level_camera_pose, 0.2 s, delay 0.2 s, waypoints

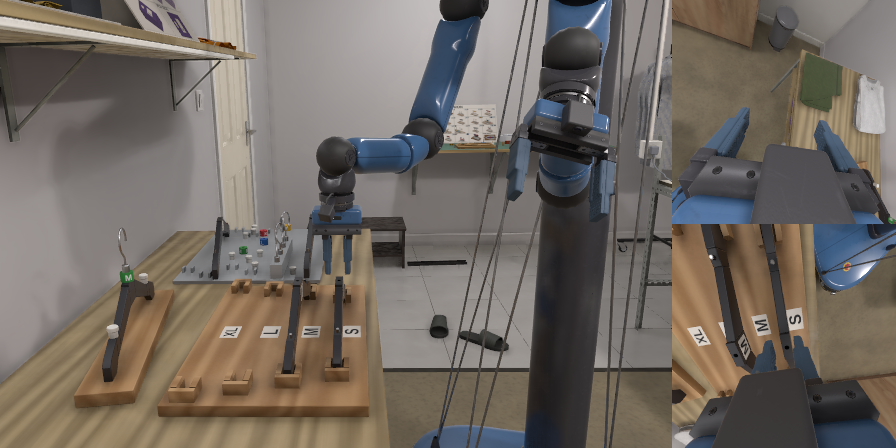R -4 370 1065, 0 100 0, 100 0 -3, 28. L 267 150 667, -25 77 -59, -96 -27 6, 94. Base. Camera 528, -1 25 97, 100 2 0
R499592516500600500600500497028 L567537417475577441404473506094 B500500500

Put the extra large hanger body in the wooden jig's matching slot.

R496584537500600499600500497028 B501499500
